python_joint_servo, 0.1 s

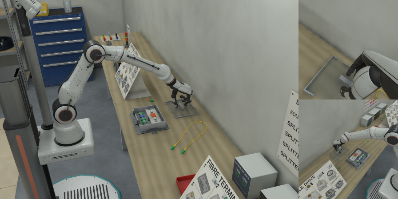R joints -5 27 93 -6 26 -2, 759 91 33, -1 6 -100, 100 2 -1, 22, tips 21 36 177, 21 97 178, 9 62 105, -14 57 94, -30 55 85. Torso joints 405. Base. Camera 189 -1406 952, 21 85 -48, 97 -25 -4
arm.servo_j([-0.090, 0.478, 1.630, -0.103, 0.454, -0.038])
arm.gripper.move(0.022)
arm.move_thumb(0.021, 0.036, 0.177)
arm.move_index(0.021, 0.097, 0.178)
arm.move_middle(0.009, 0.062, 0.105)
arm.move_ring(-0.014, 0.057, 0.094)
arm.move_little(-0.030, 0.055, 0.085)
torso.move(0.405)
base.move(0.000, 0.000, 0.000)

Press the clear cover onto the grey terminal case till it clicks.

arm.gripper.move(0.016)
arm.move_thumb(0.021, 0.041, 0.177)
arm.move_index(0.021, 0.091, 0.178)
arm.move_middle(0.009, 0.061, 0.105)
arm.move_little(-0.030, 0.056, 0.085)
